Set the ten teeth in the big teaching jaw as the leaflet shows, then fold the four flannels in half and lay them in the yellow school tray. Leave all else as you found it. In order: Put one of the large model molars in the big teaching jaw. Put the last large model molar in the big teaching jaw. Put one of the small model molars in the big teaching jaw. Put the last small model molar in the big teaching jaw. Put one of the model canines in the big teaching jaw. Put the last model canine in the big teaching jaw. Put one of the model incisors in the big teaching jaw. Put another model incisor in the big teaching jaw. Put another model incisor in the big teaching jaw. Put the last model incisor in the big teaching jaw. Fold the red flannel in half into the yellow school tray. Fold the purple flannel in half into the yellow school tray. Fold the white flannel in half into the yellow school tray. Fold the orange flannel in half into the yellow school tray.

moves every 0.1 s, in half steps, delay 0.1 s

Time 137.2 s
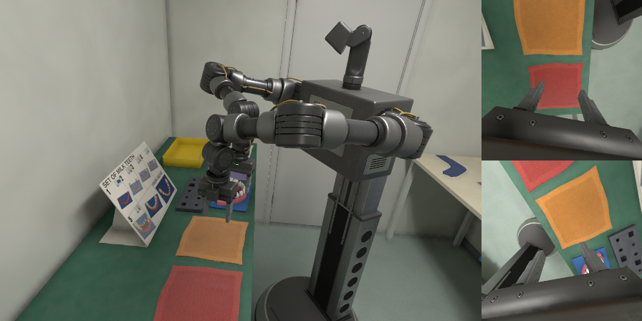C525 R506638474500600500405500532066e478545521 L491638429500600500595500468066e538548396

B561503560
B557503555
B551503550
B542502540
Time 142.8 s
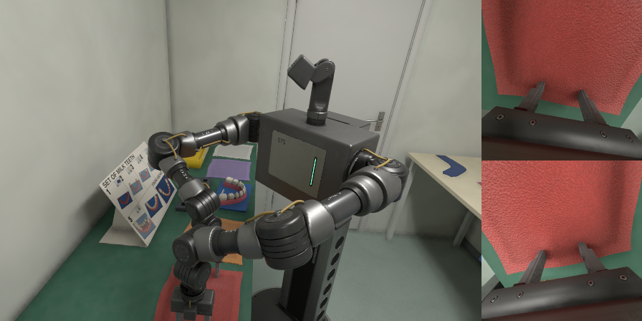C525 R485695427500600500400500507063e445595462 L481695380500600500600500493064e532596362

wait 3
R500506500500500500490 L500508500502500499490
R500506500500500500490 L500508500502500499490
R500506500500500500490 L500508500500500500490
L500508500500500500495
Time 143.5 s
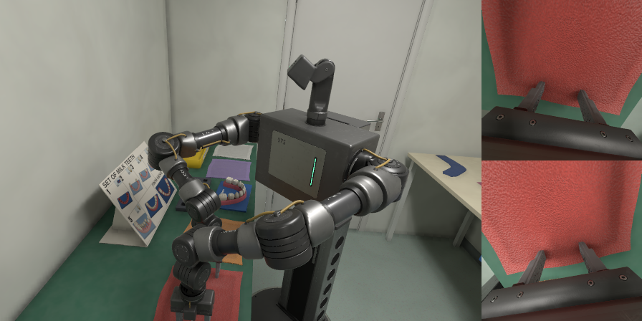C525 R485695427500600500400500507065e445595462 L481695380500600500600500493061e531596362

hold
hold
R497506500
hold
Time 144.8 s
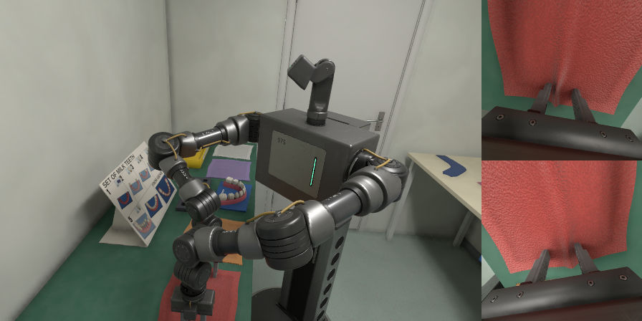C525 R485695427500600499400500507044e445595462 L481695380500600500600500493040e532596362

hold
hold
R499502498 L499502498
hold
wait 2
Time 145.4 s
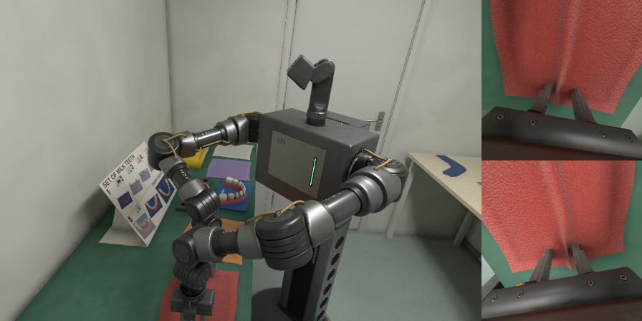C525 R485695427500600500400500507039e445595462 L481694380500600500600500493039e532596362

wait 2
R499504498 L499506498
R499506498500500500490 L499508498500500500490
R499506498500500500490 L499508498500500500490
L499508498500500500490
R497506500
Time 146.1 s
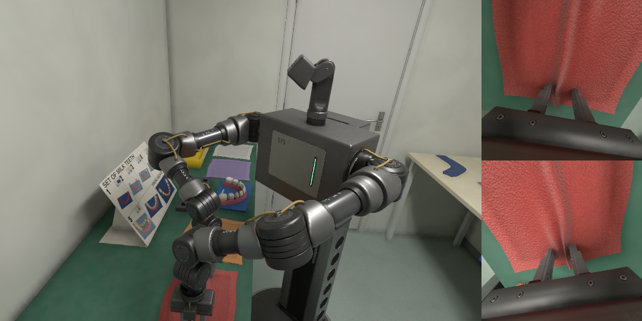C525 R485695427500600500400500507029e445595462 L481695380500600500600500493039e532596362

R497506500500500500493 L500508500500500500492
hold
hold
hold
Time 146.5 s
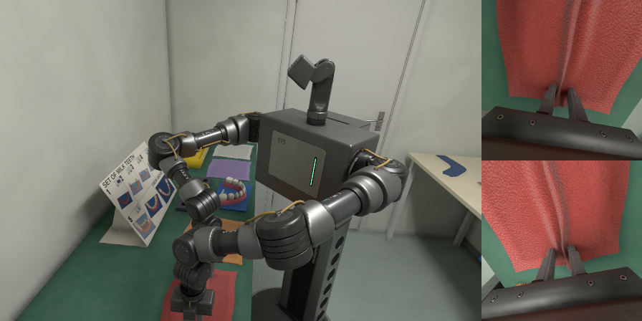C525 R485695427500600499400500507023e445596462 L481695380500600500600500493023e532596362

R498506501500500500490 L500508497500500500490
R498506501500500500490 L500508497500500500490
R498506501500500500494 L500508497499500498493
hold
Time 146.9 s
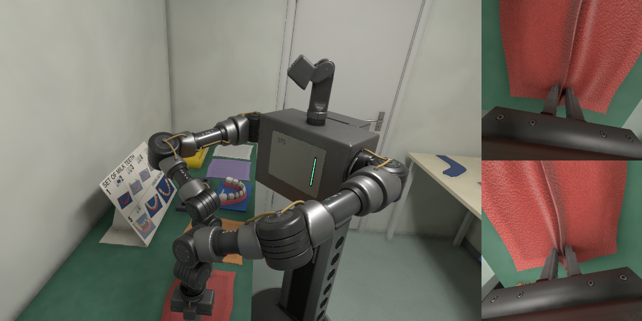C525 R485695427500600499400500507014e445596462 L481695380499600500600501493015e532596362

R497506500500500500495 L500508497500500500495
R497506500502500499495 L500508497502500499495
hold
hold
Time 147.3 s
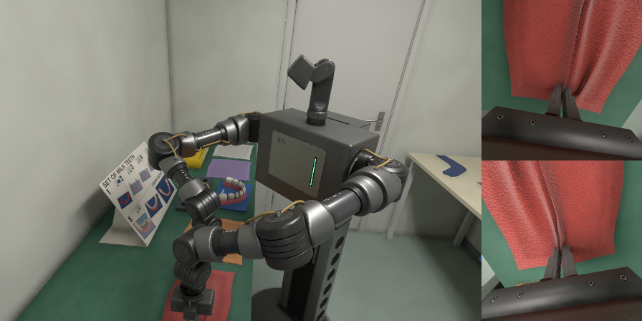C525 R485695427500600499400500507006e445596462 L481695380499600501600501493006e532596362

hold
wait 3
R497494500 L502494496
R496482501 L502482496
R496470501 L502472496
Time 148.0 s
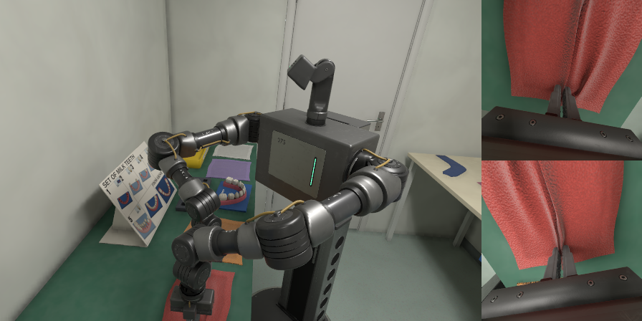C525 R485694427501600500400501507006e445595462 L481694380500600501600500493006e532596362

R498466504 L502466496
R501464504 L502464499
R500464503 L502462496497500500500
R500456503 L502454496
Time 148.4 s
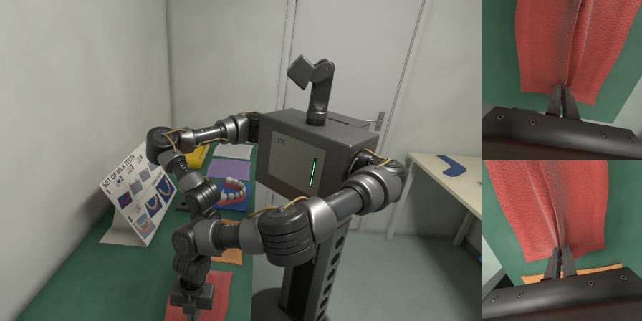C525 R484688427500600499400501507006e444591463 L481688380500600501600500493006e532592361

R500446503501500502500 L501446494
R501440502 L499438496
R501438502e501446504 L502436496
R500438503e501446507 L502436496
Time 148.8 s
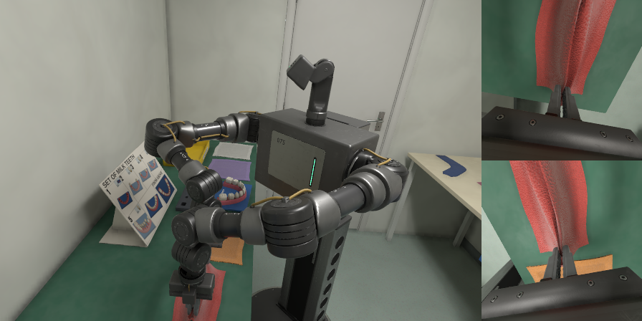C525 R484678427500600499400500507006e444584464 L481678380500600500600500493006e533585360

R500438503e502444509 L502438496
R500438503e502446509 L499436496e507440502
R501438504e508438509 L502436496e505434506
R503436503e510428510 L502436496e508436507
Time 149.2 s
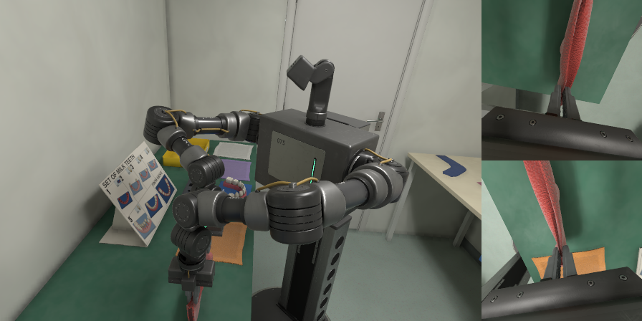C525 R484666427500600499400500507006e444574465 L481666380500600501600500493006e534577359

R501438504e512432511 L502438496
R500438503e510440515 L501436494
R500442503 L501440494e511452507
R501460504 L501458494e508462507
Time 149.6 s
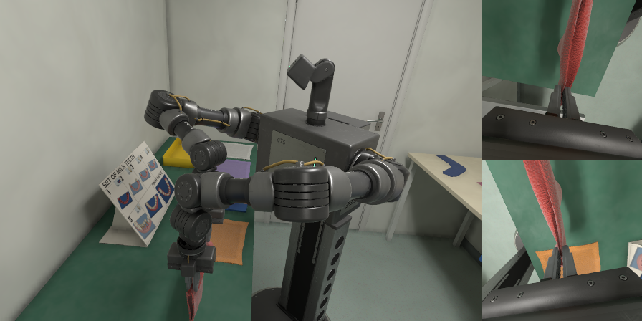C525 R484654427500600499400500507006e446562467 L481655380500600501600500493006e536567360

hold
hold
hold
hold
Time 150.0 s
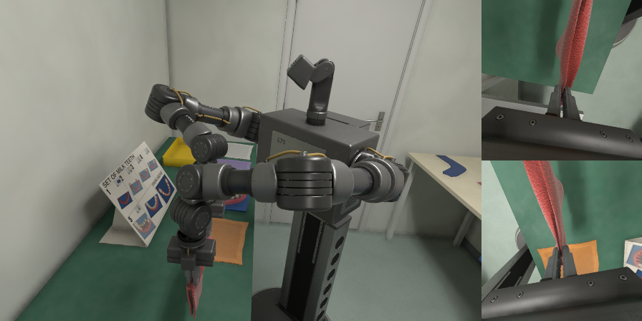C525 R484651427500600499400500507006e446557469 L481651380500600501600500493006e537562361

hold
R503500503
hold
hold
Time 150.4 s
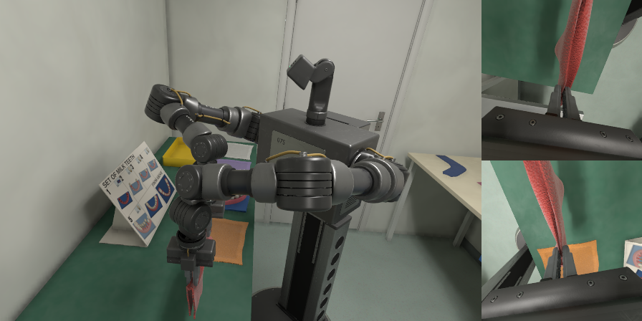C525 R484651427500600499400500507006e446557469 L481651380500600501600500493006e537562361

hold
hold
hold
hold
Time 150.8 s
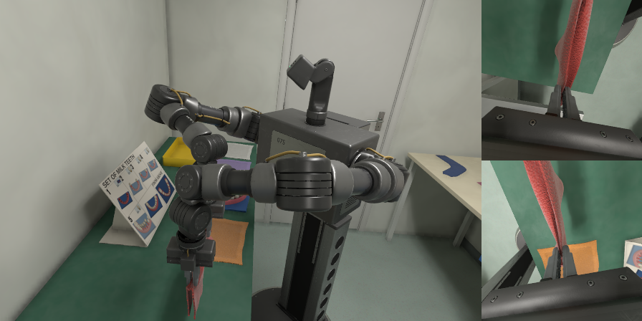C525 R484651427500600499400500507006e446557469 L481651380500600501600500493006e537562361

R496498501502494499500 L505496493498492501500
R490496500502486499500 L512494493498486501500
R486494498500480500500 L518492491497480500500e515484490
R485492497501478502500 L522492490497478500500e515476493
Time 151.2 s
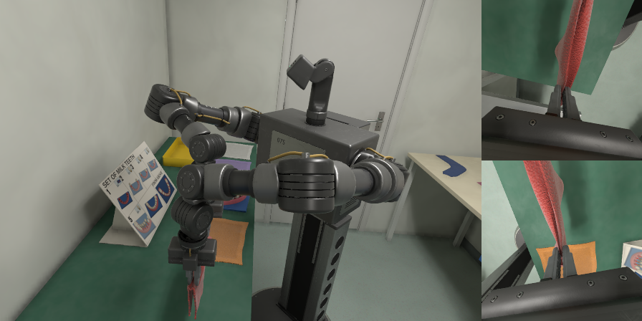C525 R483650427501600499400501502006e446557470 L482650380500600501600500498006e538562360

R481490495501474502500 L524490491499474498500e518478491
R478490495503472500500 L527488491499472498500
R477490493502470499500 L528488493499470498490
R477490490500468500500 L528488493497468500500
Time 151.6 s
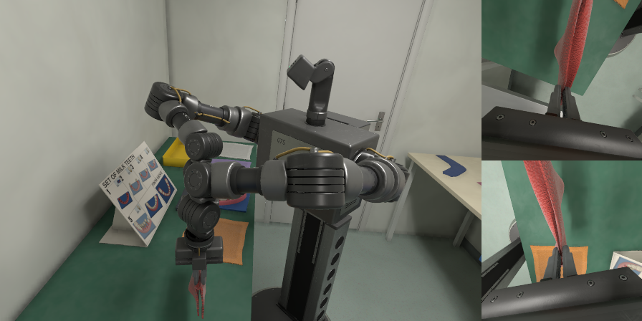C525 R480649426500600500401500486006e446556471 L487649379500600501599500514006e541559358

R476488489500466500500 L529488495497466500500
R476488486501466502500 L530488496500466500500e521486485
R475488484501466502500 L532488498500464500500e521476491
R475488482501464502500 L531488500499464498500e521476491
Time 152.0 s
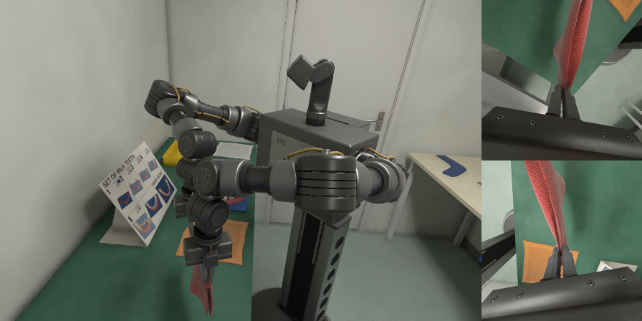C525 R475646423501600499406500466006e445555472 L492647379499600501594500534005e544558355

R476488480501464502500 L530486502499464498500
R476488480501464502500 L529488505499464498500
R478488479500466500500 L528488503499464498500
R480488478500466500500 L527488504499466498500
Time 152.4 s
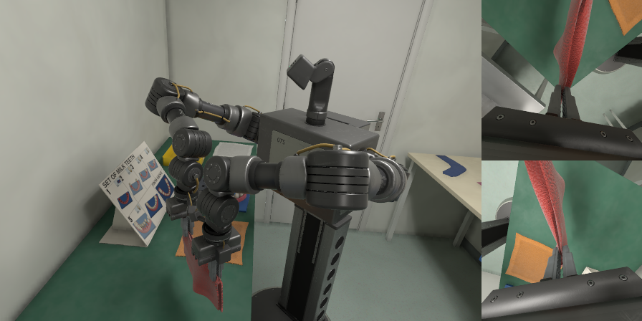C525 R471644419500600500416500445006e447553471 L497644380499600500584500555005e548555353

R482490478500468500500 L523488507499468498500e513484497
R482490478501470502500 L522490508499470498500e514472504
R484490480501472502500 L521490506499472498500e511474504
R486490480501474502500 L519490508499474498500e510486500
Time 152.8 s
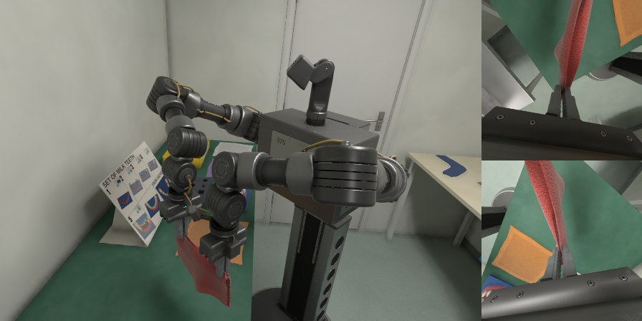C525 R468642415501600500428501430006e448552470 L501643382500600500572500570005e551552352

R488492482498478501500 L515490506500476500500e507494497
R490494485498480501500 L512494506500480500500
R492494491 L508496504
L506498501499494498500
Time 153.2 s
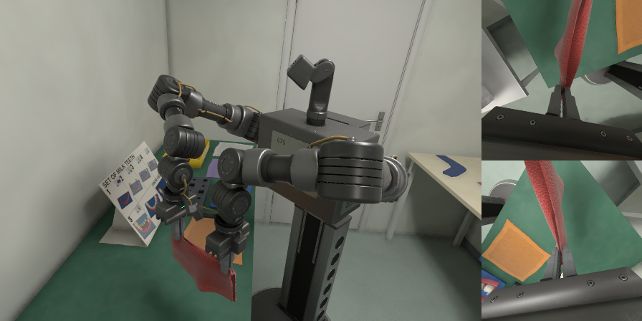C525 R466641411501600500439500421006e450550468 L503641383499600500562500579005e552550352

hold
hold
B500500502
B500500509
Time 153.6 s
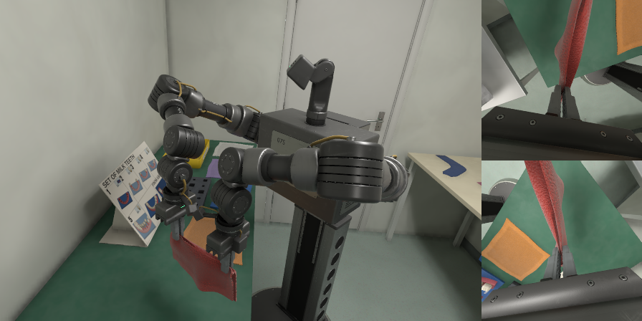C525 R466641411500600499439500420006e450550468 L503641383499600500561500579005e552550352

B500500520
L506500498 B500500532
R502500496501498502500 B500500542
L506500495 B500500552
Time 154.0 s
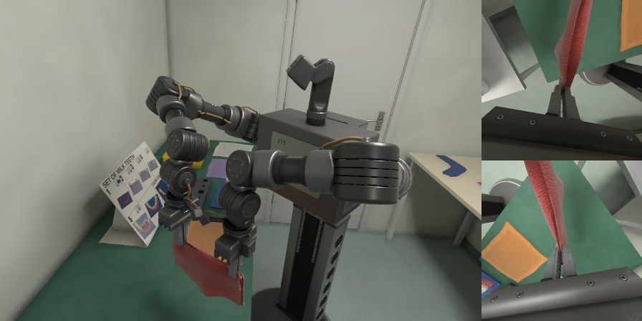C525 R470641404501600499445500417006e451550461 L509641379499600500556500583005e559550351

B500500560
L505500496 B499500568
R500500500 B499500573
B499500579
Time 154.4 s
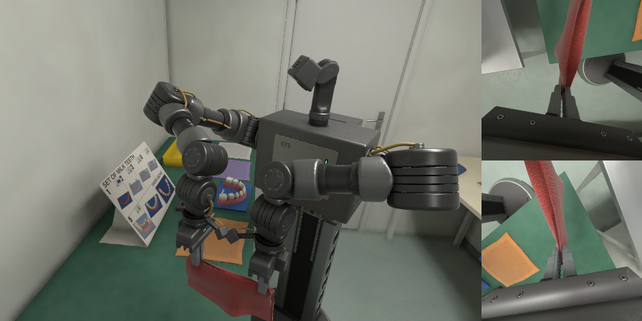C525 R486641386500600500461500408006e456550440 L529641367499600500540500592005e580550349

L507500499502496499500 B499500581
B499500584
B499500582
R498500501500498500500 B499500581
